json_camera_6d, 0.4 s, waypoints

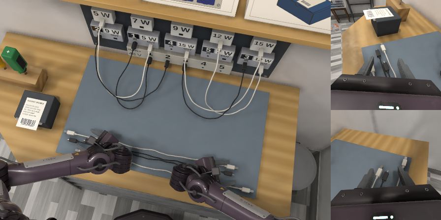R 217 217 1141, 80 4 60, 21 91 -35, 62. L -276 105 1175, -66 -24 71, 59 -75 29, 62. Base. Camera 1202, 0 -36 -93
{"right": {"position": [0.217, 0.217, 1.141], "rotation": [0.561, -0.406, -0.721, 0.214, 0.913, -0.348], "gripper": 0.062}, "left": {"position": [-0.276, 0.105, 1.175], "rotation": [-0.463, -0.610, -0.644, 0.588, -0.754, 0.293], "gripper": 0.062}, "base": [0.000, 0.000, 0.000]}

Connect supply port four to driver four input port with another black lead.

{"right": {"position": [0.214, 0.221, 1.154], "rotation": [0.567, -0.378, -0.731, 0.160, 0.922, -0.352], "gripper": 0.030}, "left": {"position": [-0.275, 0.107, 1.187], "rotation": [-0.480, -0.586, -0.653, 0.539, -0.784, 0.307], "gripper": 0.034}, "base": [0.000, 0.000, 0.000]}
